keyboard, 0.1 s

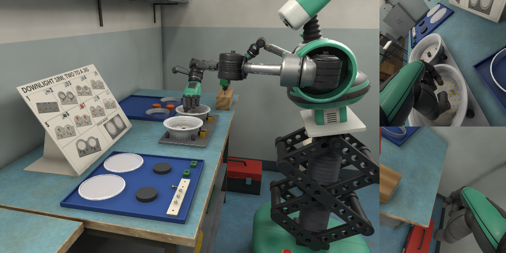R 293 330 1676, 0 100 1, -92 -1 40, 35, tips 15 13 125, 15 81 125, 6 43 74, -10 40 66, -22 39 59. L -9 402 1219, -4 100 -3, 22 4 98, 5, tips 17 -32 107, 18 -62 108, 6 -43 74, -10 -40 66, -22 -39 60. Base. Camera 1229, 0 36 93, 100 0 0

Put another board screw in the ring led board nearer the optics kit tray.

L> a1 r5 s11 e3 x1
